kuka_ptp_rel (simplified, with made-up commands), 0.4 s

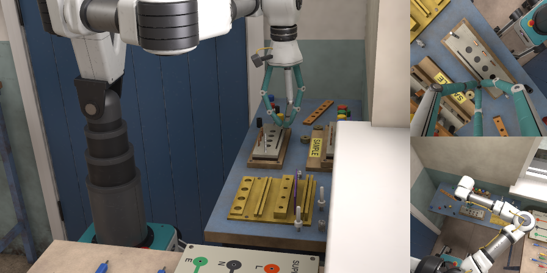R joints 99 40 -96 121 90 -86 -28, 524 -91 63, 1 0 -100, -33 94 0, 8, tips 0 -9 200, 10 5 201, -9 4 200. Torso joints 281. Base. Camera 668 -1287 569, -25 88 -41, 97 25 -7

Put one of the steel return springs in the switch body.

PTP_REL {A1 -1.32, A2 -0.21, A3 -0.53, A4 2.48, A5 -1.65, A6 0.54, A7 1.25}
GRIP(0.0)
